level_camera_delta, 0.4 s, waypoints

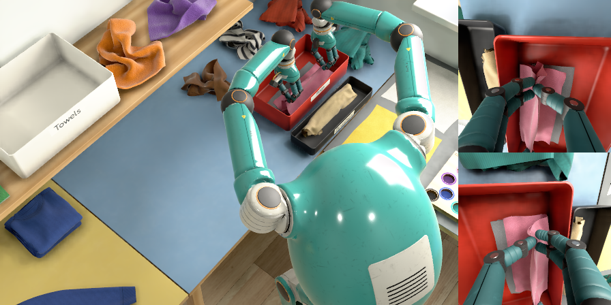R 274 1535 1435, 12 99 -12, 74 -17 -65, 0, tips 0 -6 143, 12 9 145, -12 7 145. L 144 1533 1290, 12 99 -11, -74 16 65, 0, tips 0 7 144, 12 -8 146, -12 -6 146. Base. Camera 1614, -3 82 57, 100 4 0

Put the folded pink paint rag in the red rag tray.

R490510509500500499500t500505497i500495498m500495498 L489512509500499499500t500493497i500506497m500506497
